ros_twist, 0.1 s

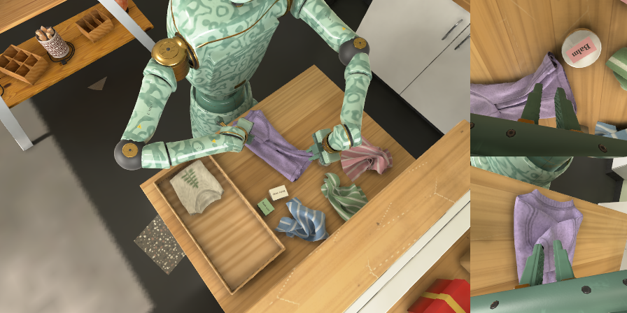R 369 -127 62, -23 53 -82, -33 75 58, 16. L 583 2 62, -22 -16 -96, 91 -38 -15, 20. Base. Camera 699 -430 1011, -28 20 -94, 61 79 -1

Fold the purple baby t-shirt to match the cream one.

right_twist: {linear: {x: 0.027, y: -0.031, z: 0.044}, angular: {x: -0.16, y: -0.02, z: -0.33}}
right_gripper: {position: 0.021}
left_twist: {linear: {x: -0.010, y: 0.039, z: 0.056}, angular: {x: -0.19, y: -0.25, z: -0.46}}
left_gripper: {position: 0.024}
cmd_vel: {linear: {x: 0.000, y: 0.000}, angular: {z: 0.00}}
